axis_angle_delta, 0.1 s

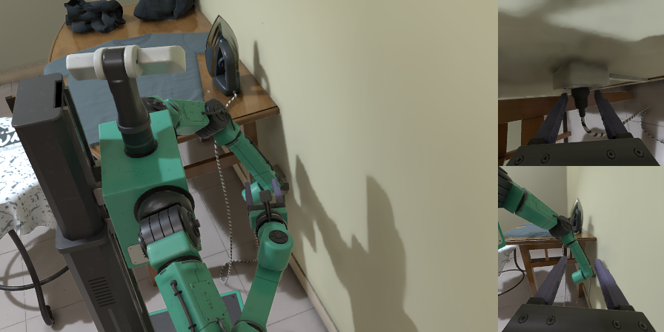R 299 43 791, 12 99 -11, 99 -13 -6, 54. L 404 462 418, 35 77 -54, 7 -59 -80, 52. Camera 114 -929 1661, 13 77 -63, 97 -24 -10

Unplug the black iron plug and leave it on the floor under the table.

right position: 0.0 0.0 0.0
left position: 0.0 0.0 0.0; gripper: 1.2
